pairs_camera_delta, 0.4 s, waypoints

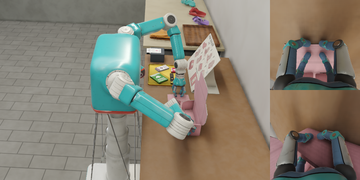R 318 229 1700, 55 68 49, -61 -7 79, 12, tips 0 -14 119, 15 0 119, 0 11 117, -10 0 119. L 292 28 2031, -1 90 44, 70 -31 64, 33, tips 0 22 122, 23 0 121, 0 -24 123, -25 0 123. Base. Camera 1174, 2 -83 -56

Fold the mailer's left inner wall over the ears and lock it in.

R: position x=+0 y=+4 z=+2 rotation rx=-0.4 ry=+0.8 rz=-0.2 grip=-12 thumb thumb_x=+0 thumb_y=+20 thumb_z=-14 index index_x=-30 index_y=+0 index_z=-24 middle middle_x=+0 middle_y=-26 middle_z=-22 ring ring_x=+31 ring_y=+0 ring_z=-28 | L: position x=-3 y=+9 z=-2 rotation rx=-0.9 ry=-0.2 rz=+0.5 grip=+10 thumb thumb_x=+0 thumb_y=+7 thumb_z=+3 index index_x=+6 index_y=+0 index_z=+3 middle middle_x=+0 middle_y=-2 middle_z=+1 ring ring_x=+0 ring_y=+0 ring_z=+0
